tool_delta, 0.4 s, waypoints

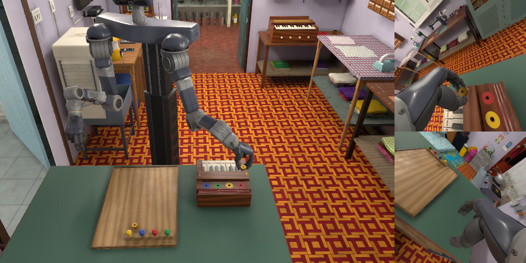R -545 892 1207, 0 100 0, 13 0 -99, 64, tips 15 7 125, 24 86 125, 6 86 125, -10 40 66, -22 39 59. L 199 912 1065, -1 100 0, -94 -1 -35, 18, tips 15 -30 125, 24 -64 126, 6 -62 125, -10 -42 56, -22 -42 51. Base. Camera 1890, 0 56 83, 100 0 0

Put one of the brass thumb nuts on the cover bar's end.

R500500500500500500501t500500500i500500500m500500500r500500500l500500500 L496482521501499493485t502486496i499509498m500504498r500500500l500500500 B500500500
